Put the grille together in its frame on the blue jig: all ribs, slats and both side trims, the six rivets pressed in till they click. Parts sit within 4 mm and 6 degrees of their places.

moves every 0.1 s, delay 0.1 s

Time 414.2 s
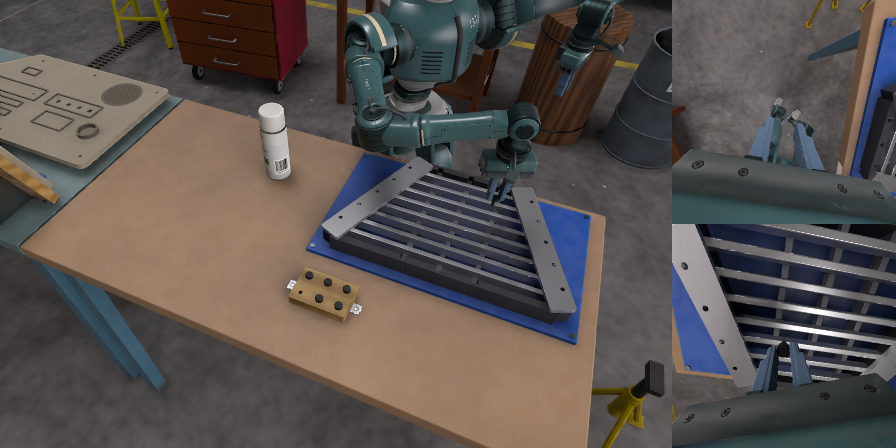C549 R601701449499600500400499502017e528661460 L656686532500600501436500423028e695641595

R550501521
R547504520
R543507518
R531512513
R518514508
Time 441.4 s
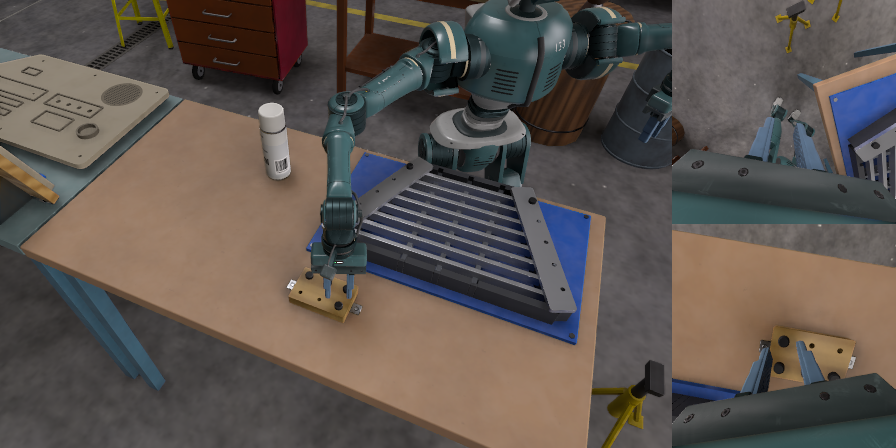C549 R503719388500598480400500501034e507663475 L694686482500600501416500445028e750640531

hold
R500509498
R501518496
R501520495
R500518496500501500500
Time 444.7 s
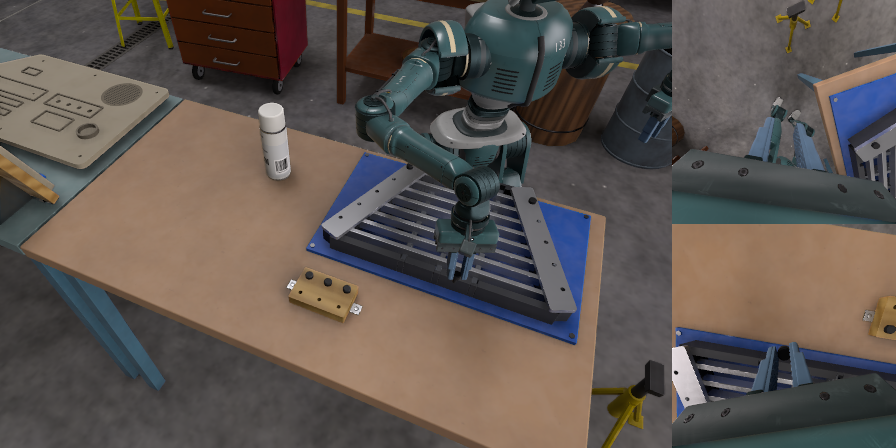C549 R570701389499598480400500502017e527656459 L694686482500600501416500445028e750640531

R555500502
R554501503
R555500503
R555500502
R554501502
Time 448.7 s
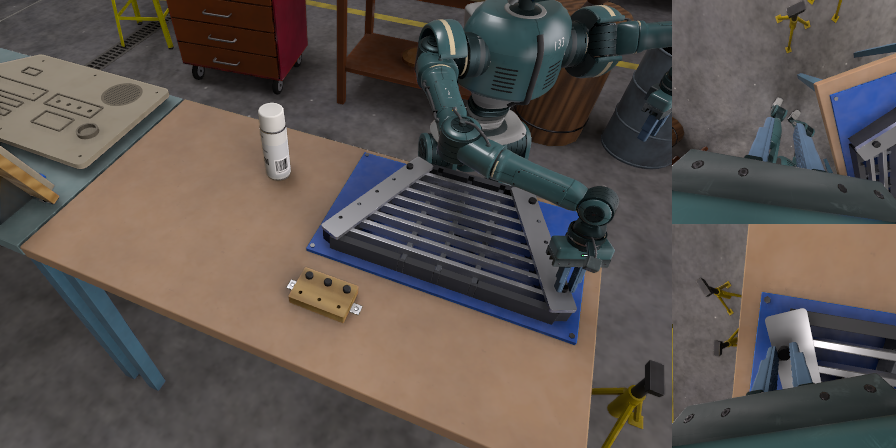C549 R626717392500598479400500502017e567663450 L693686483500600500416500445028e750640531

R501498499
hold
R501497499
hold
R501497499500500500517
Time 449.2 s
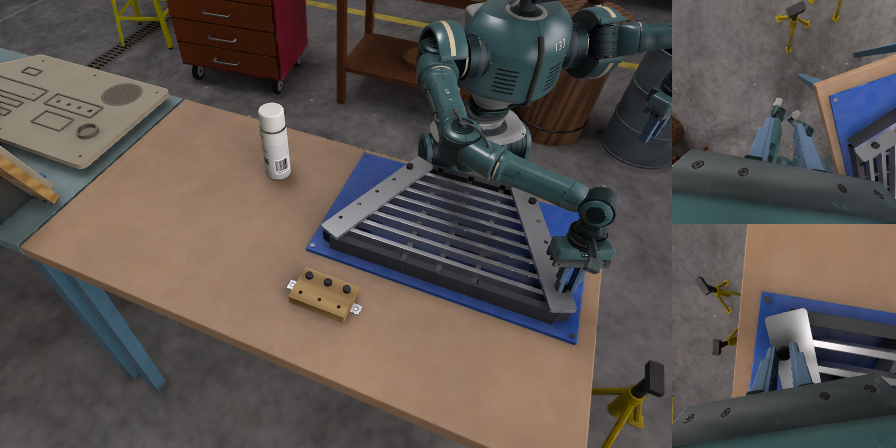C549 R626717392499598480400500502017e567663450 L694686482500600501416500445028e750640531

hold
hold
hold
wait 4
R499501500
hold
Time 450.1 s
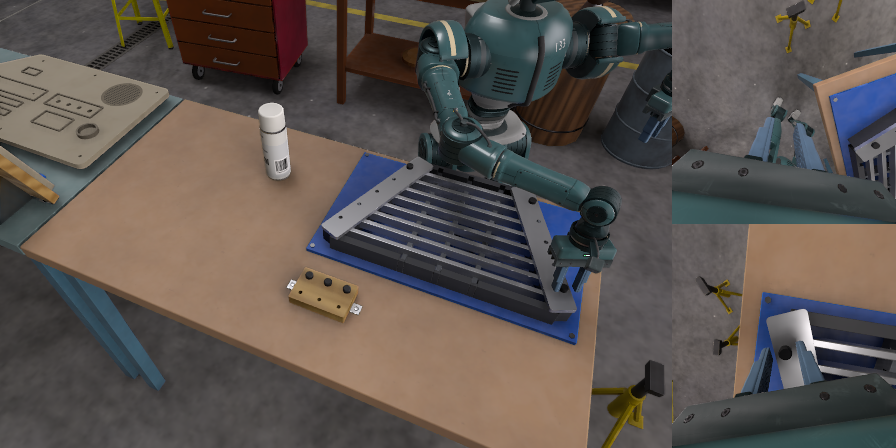C549 R626716392499598480400500502034e568662450 L694686482500600501416500445028e750640531

hold
hold
R498491501
R494482501
R478483503501500500500
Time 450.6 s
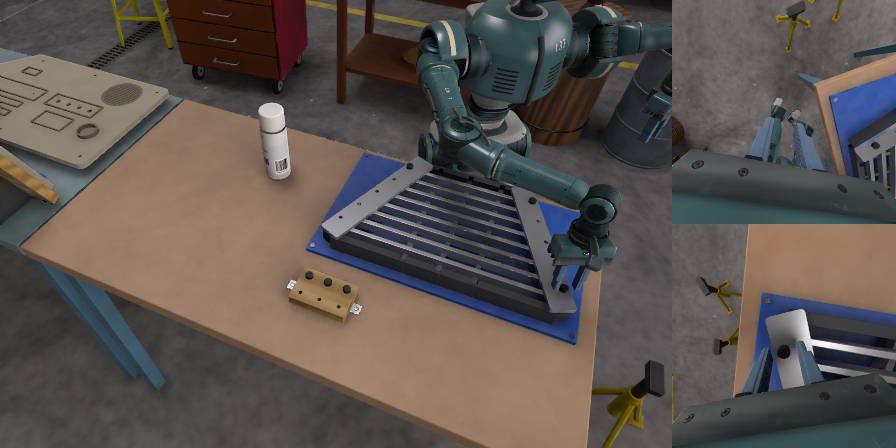C549 R624712392499598480400500502034e566660450 L694686482500600501416500445028e750640531

R461492505502500500500
R450497505502500500500
R448499506502500500500
R448500507503500500500
R447500506
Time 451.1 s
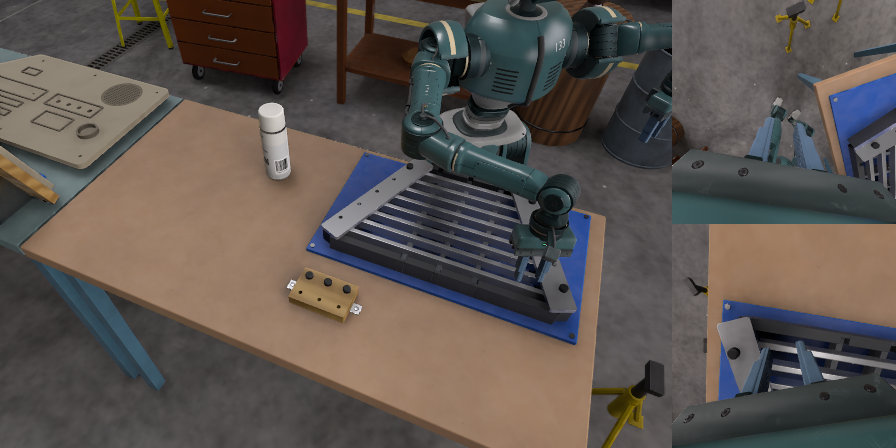C549 R599710395500599484400500502034e542660453 L694686482500600501416500445028e750640531

R447501506502500500500
R447501506503500500500
R448500506503500500500
R448500506502500500500
R447500506502500500500
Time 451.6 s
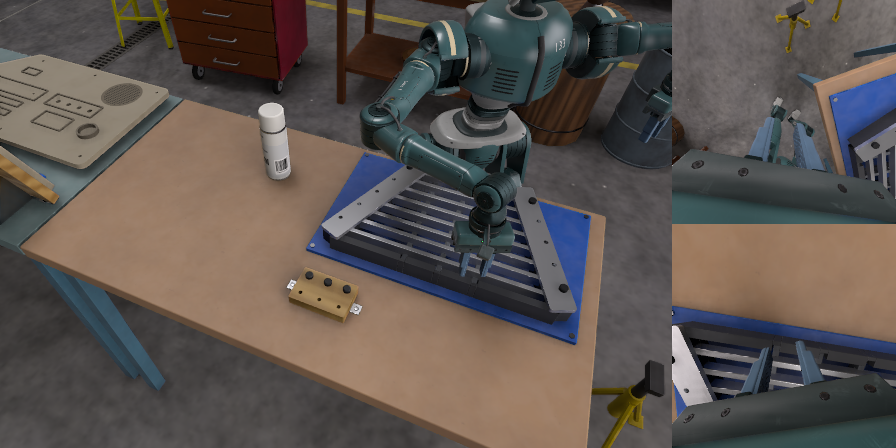C549 R569710398500599488400500502034e521661463 L694686482500600501416500445028e750640531

R447500507503500500500
R448500506
R448501506502500500500
R448501507503500500500
R447500507503500501500
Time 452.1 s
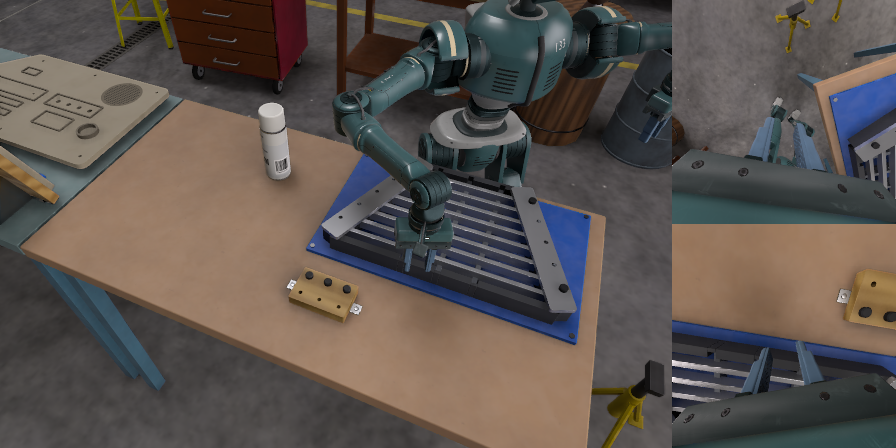C549 R540710402500600492400501502034e508661474 L694686482500600501416500445028e750640531

R447500506502500501500e485496516
R448500506502500500500e487496514
R448500506502500500500e490498512
R447500507502500500500
R448501507502500500500
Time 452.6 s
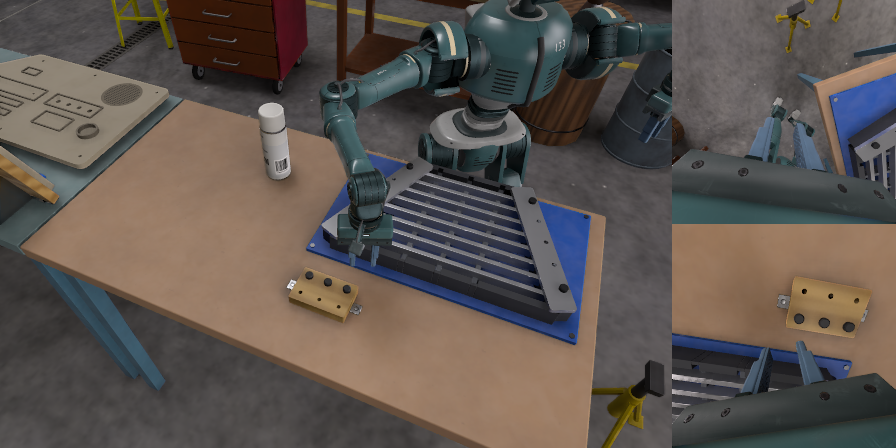C549 R511710405500600496400501502034e502660482 L694686482500600501416500445028e750640531

R448503507502500500500
R453509506502500501500
R459515505502500501500
R473519503
R488520501
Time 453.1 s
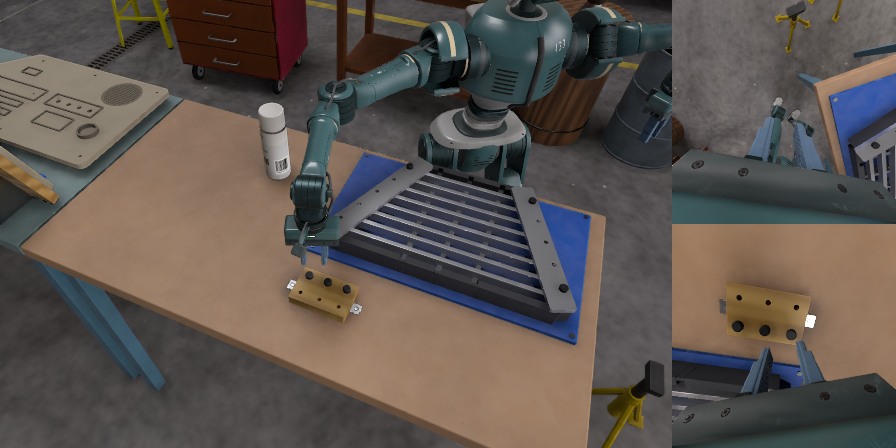C549 R487716408500600500400501502034e501661482 L694686482500600501416500445028e750640531

R497512500
R499504500
R500500500
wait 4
R501500499
hold
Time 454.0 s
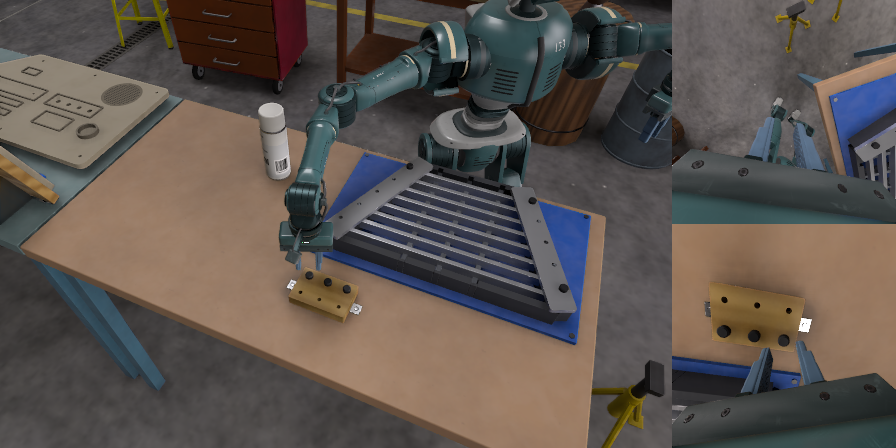C549 R486719408500600499400500502034e502662482 L694686482500600501416500445028e750640531

hold
hold
R500508500
R500517500
R500520500
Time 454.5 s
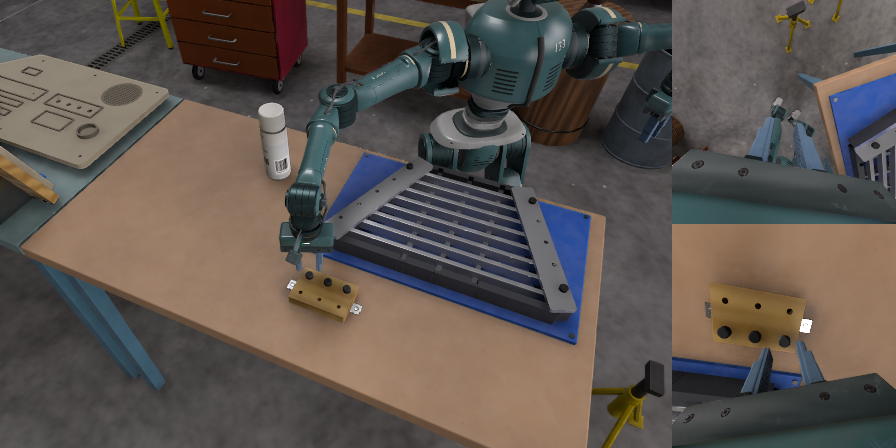C549 R487722407500600500400500502034e502663481 L694686482500600501416500445028e750640531

R500518500
R500511500
hold
hold
R500499500500500500466
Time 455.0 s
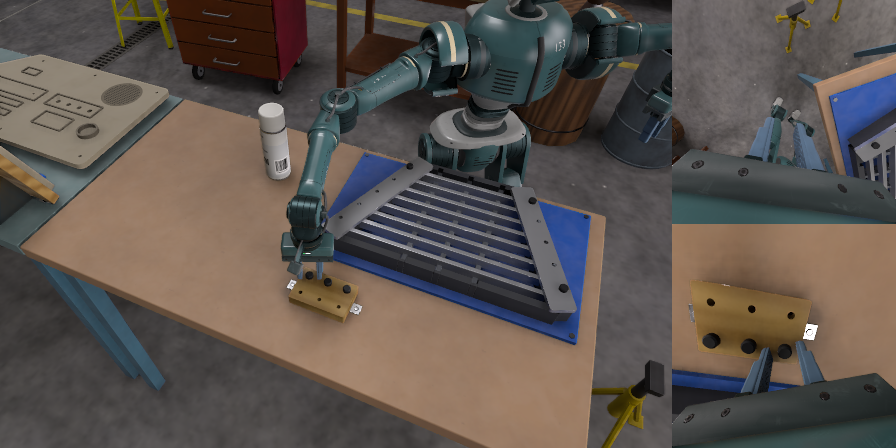C549 R487728407500600500400500502034e502665481 L694686482500600501416500445028e750640531

hold
R500500500
hold
hold
hold
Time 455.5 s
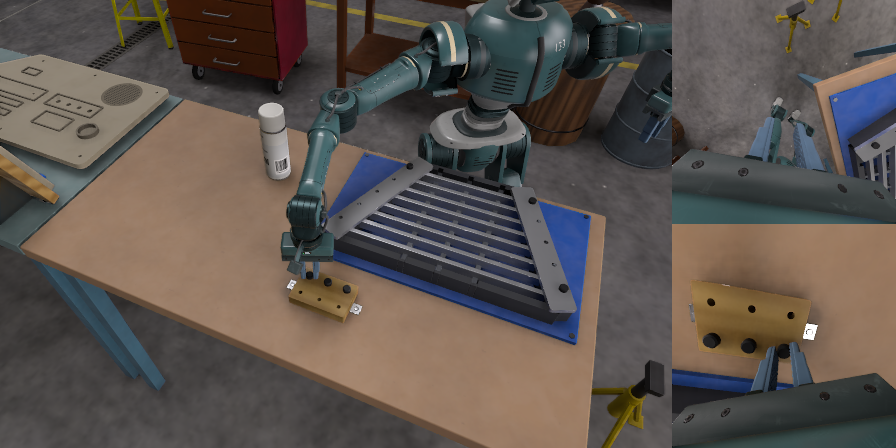C549 R487728407500600500400500502017e502665481 L694686482500600501416500445028e750640531

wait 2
R500489500
R501477500
R503464500
R507456501
R518457503
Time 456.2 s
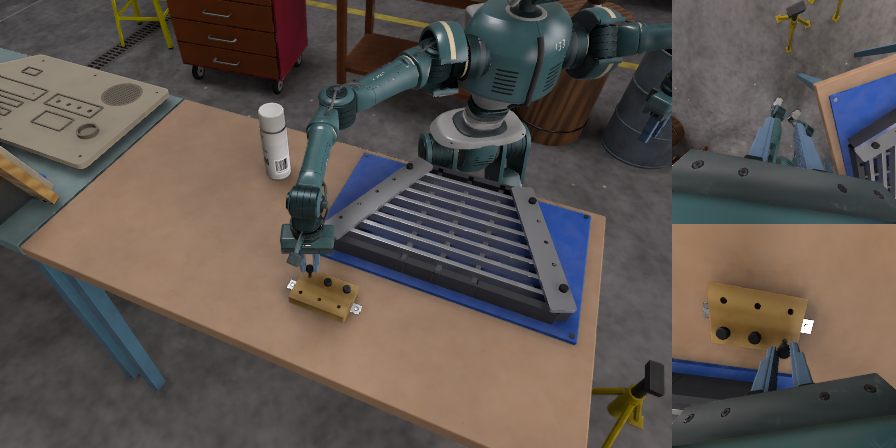C549 R488716407500600499400500502017e501661482 L694686482500600501416500445028e750640531

R530463504
R541475505
R549487505
R553495506e500497501
R553499506e502497497
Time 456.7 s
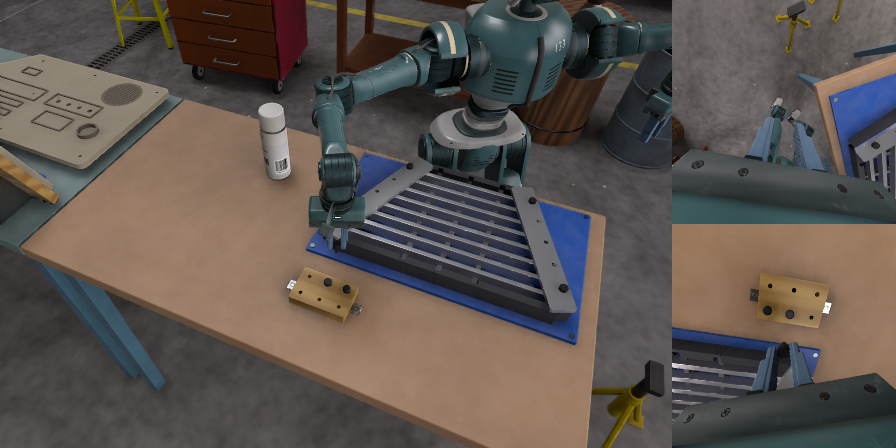C549 R508701410499600499400499502017e499658484 L694686482500600501416500445028e750640531

R553500506e504498494
R554501506
R553501506
R553500506
R553500507
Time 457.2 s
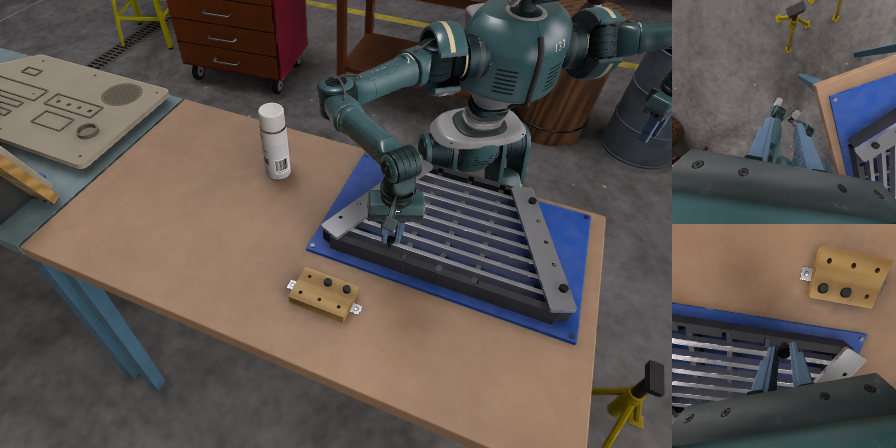C549 R538702414499600500400499502017e503657479 L694686482500600501416500445028e750640531

R553500507
R553500506
R553500506
R552500506e522496480
R552500507
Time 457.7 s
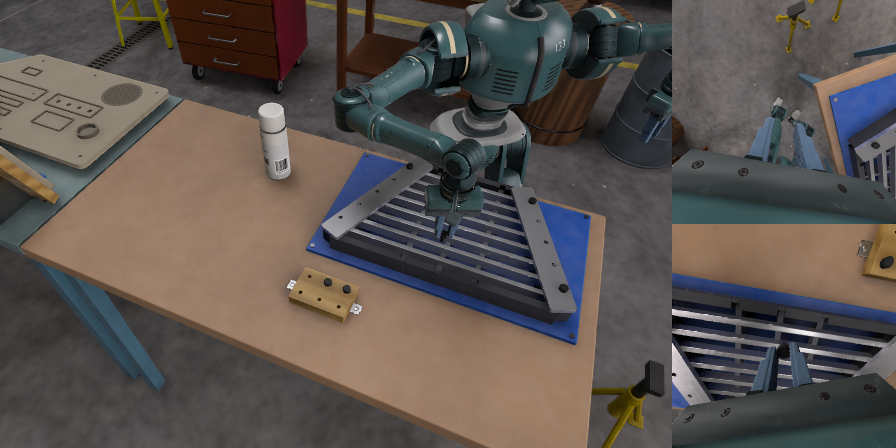C549 R567701418499600500400499502017e514657468 L694686482500600501416500445028e750640531

R553500507
R553501507
R553500506
R553500506
R553500506
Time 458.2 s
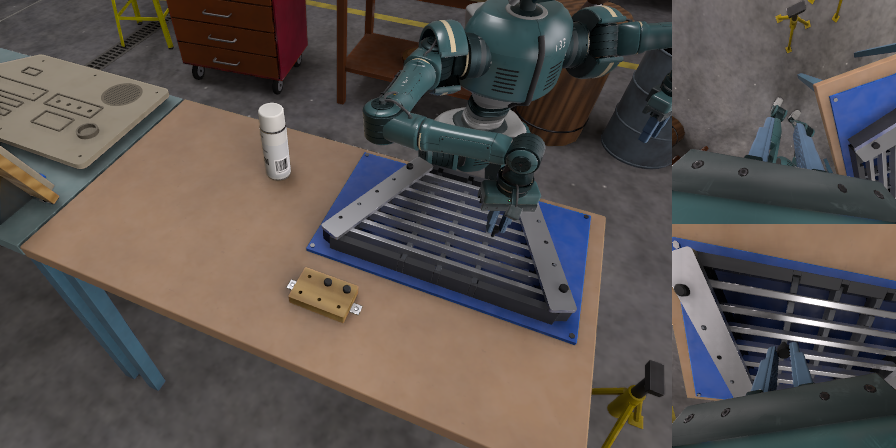C549 R596702422499600500400499502017e533656456 L694686482500600501416500445028e750640531

R552501507
R550504507
R545507506e536500492
R532511504e527502495
R518513502e514504498
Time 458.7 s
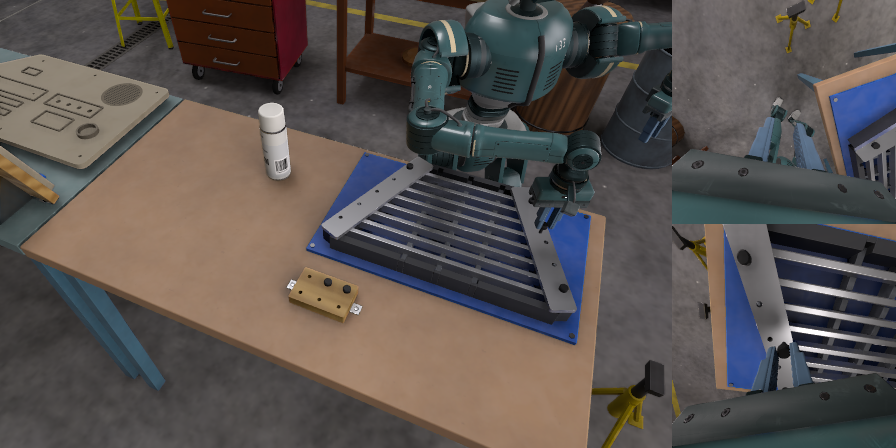C549 R623704426499600500400499502017e554657451 L694686482500600501416500445028e750640531

R507510500
R502503500
hold
hold
hold
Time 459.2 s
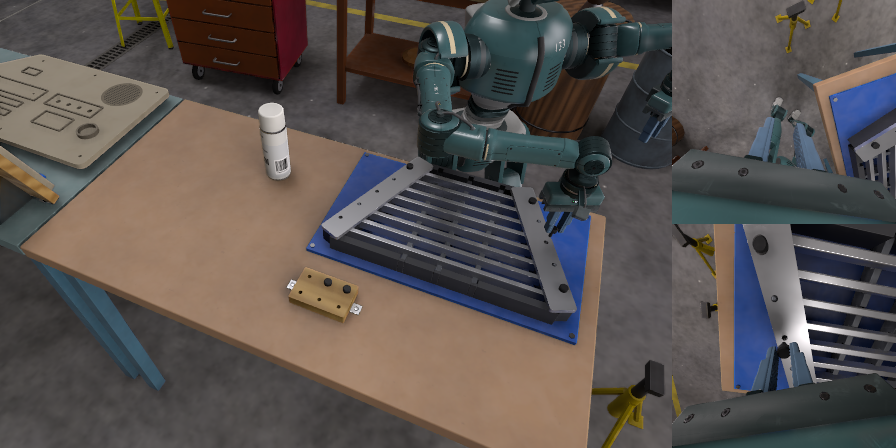C549 R626707426499600500400499502017e555657450 L694686482500600501416500445028e750640531

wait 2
R500506500
R499511499
R499511499
R500509500
R500510500
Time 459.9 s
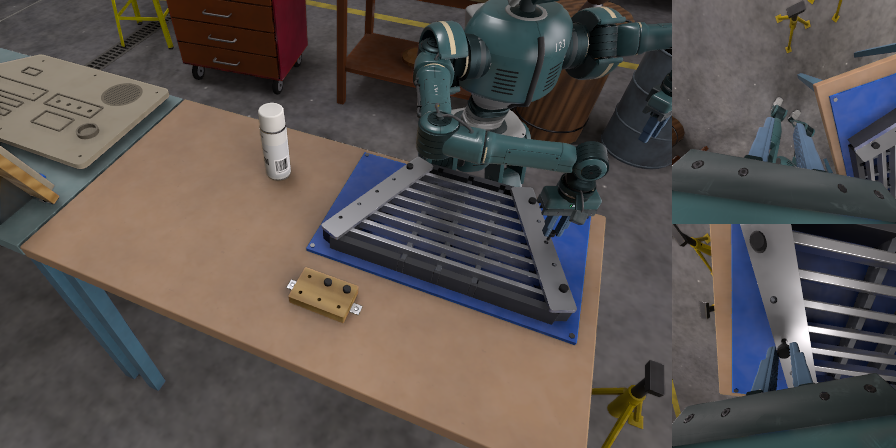C549 R626711426500600500400500502017e555660450 L694686482500600501416500445028e750640531

R500512500
R500511500
R500510500
R500507500
R500505500
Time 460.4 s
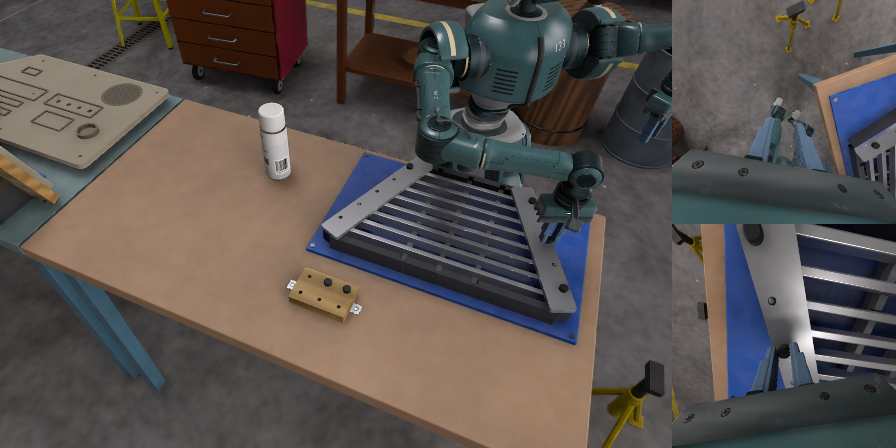C549 R626717426499600500400499502017e555662451 L694686482500600501416500445028e750640531

R500503500
R500503500
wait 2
R500510500
R500516500
R500522500
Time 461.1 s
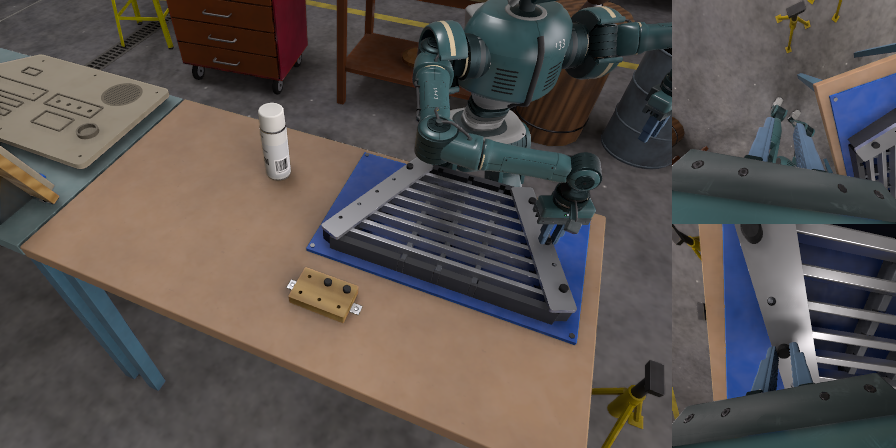C549 R626717426500600499400500502017e555663451 L693686482500600500416500445028e750640531

R500527500
R500528500
hold
hold
R500513500
R500501500
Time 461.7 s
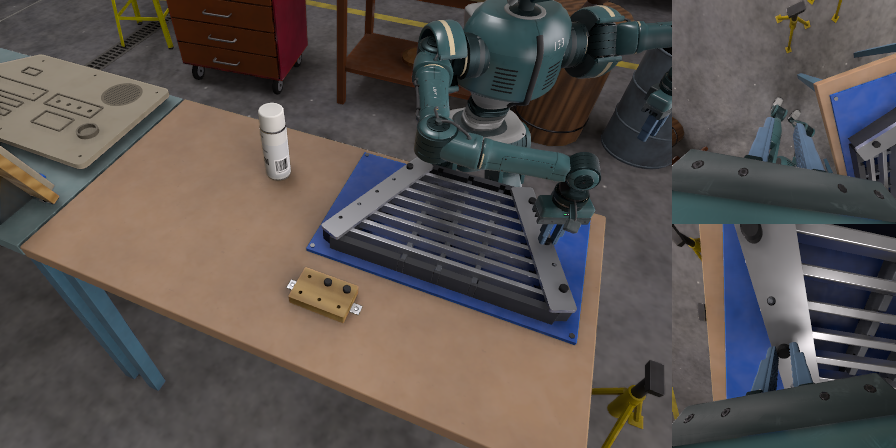C549 R626717426500600499400500502017e555663451 L693686483500600500416500445028e750640531

R500499500
R501498500
hold
hold
R500498500500500500517
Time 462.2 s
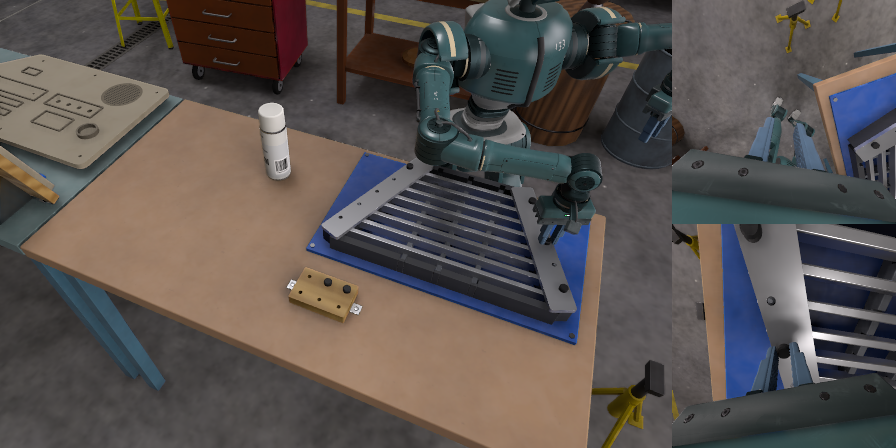C549 R626717426499600500400499502017e555663451 L694686482500600501416500445028e750640531

hold
hold
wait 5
R500501500
hold
hold
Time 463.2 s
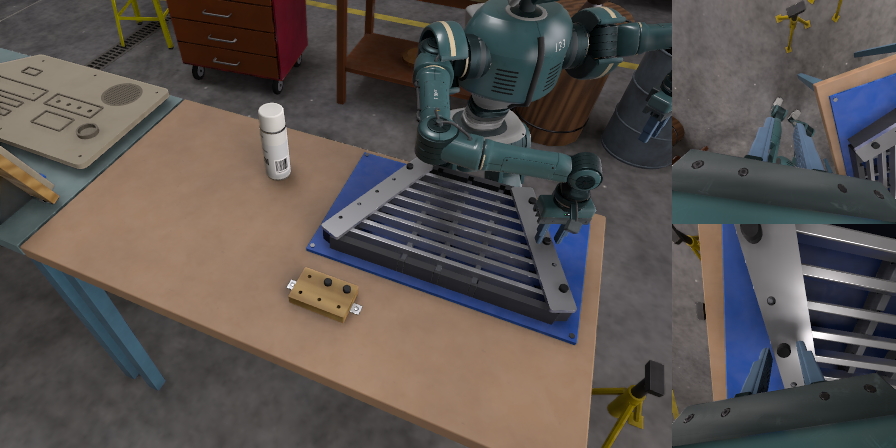C549 R626717426499600500400499502034e555662451 L694686482500600501416500445028e750640531

hold
R499490500
R494481499
R477483496
R460491493
R450496491
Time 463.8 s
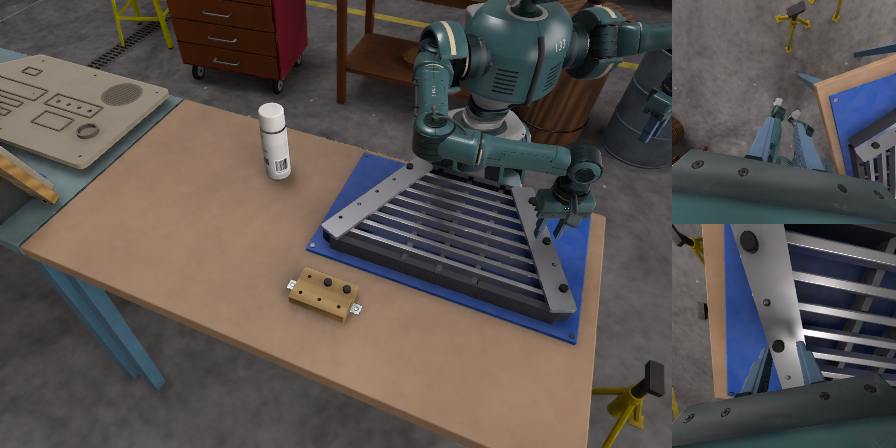C549 R619711425499600500400499502034e546660452 L694686482500600501416500445028e750640531

R447499491
R447500491
R447500491
R447500491
R447501491
